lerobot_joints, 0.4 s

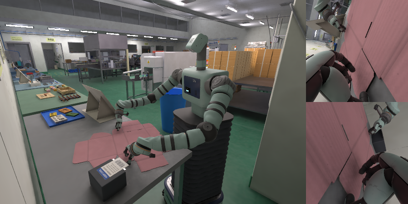R joints 43 26 -17 60 100 -74 -75, 602 -165 4, 42 16 -89, -1 99 17, 28, tips 13 11 90, 13 68 91, 5 37 62. L joints 48 40 -43 62 119 -56 -80, 600 178 4, 42 -15 -89, -1 99 -17, 28, tips 13 -11 90, 13 -67 91, 5 -37 63. Torso joints 292. Base. Camera 701 859 545, -34 -89 -31, -93 36 -1
{"right_j1.pos": 42.6, "right_j2.pos": 26.1, "right_j3.pos": -17.2, "right_j4.pos": 60.0, "right_j5.pos": 100.1, "right_j6.pos": -74.0, "right_j7.pos": -74.6, "right_grip.pos": 35, "right_thumb_x.pos": 12.9, "right_thumb_y.pos": 11.1, "right_thumb_z.pos": 90.4, "right_index_x.pos": 13.0, "right_index_y.pos": 67.6, "right_index_z.pos": 91.1, "right_middle_x.pos": 5.1, "right_middle_y.pos": 36.7, "right_middle_z.pos": 62.2, "left_j1.pos": 47.9, "left_j2.pos": 39.7, "left_j3.pos": -42.9, "left_j4.pos": 62.2, "left_j5.pos": 118.6, "left_j6.pos": -55.7, "left_j7.pos": -80.2, "left_grip.pos": 35, "left_thumb_x.pos": 12.9, "left_thumb_y.pos": -11.2, "left_thumb_z.pos": 90.4, "left_index_x.pos": 13.4, "left_index_y.pos": -67.3, "left_index_z.pos": 91.1, "left_middle_x.pos": 5.3, "left_middle_y.pos": -36.6, "left_middle_z.pos": 62.7, "t1.pos": 292.0, "forward.pos": 0.0, "left.pos": 0.0, "turn_left.pos": 0.0}

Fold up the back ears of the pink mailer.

{"right_j1.pos": 43.1, "right_j2.pos": 27.2, "right_j3.pos": -18.0, "right_j4.pos": 64.6, "right_j5.pos": 99.6, "right_j6.pos": -74.8, "right_j7.pos": -69.3, "right_grip.pos": 36, "right_thumb_x.pos": 14.4, "right_thumb_y.pos": 10.6, "right_thumb_z.pos": 90.4, "right_index_x.pos": 12.7, "right_index_y.pos": 67.6, "right_index_z.pos": 91.0, "right_middle_x.pos": 5.1, "right_middle_y.pos": 36.7, "right_middle_z.pos": 62.3, "left_j1.pos": 49.3, "left_j2.pos": 41.5, "left_j3.pos": -43.8, "left_j4.pos": 66.8, "left_j5.pos": 116.9, "left_j6.pos": -55.2, "left_j7.pos": -74.7, "left_grip.pos": 36, "left_thumb_x.pos": 14.3, "left_thumb_y.pos": -10.7, "left_thumb_z.pos": 90.3, "left_index_x.pos": 13.4, "left_index_y.pos": -67.4, "left_index_z.pos": 91.2, "left_middle_x.pos": 5.3, "left_middle_y.pos": -36.6, "left_middle_z.pos": 62.8, "t1.pos": 292.1, "forward.pos": 0.0, "left.pos": 0.1, "turn_left.pos": 0.0}
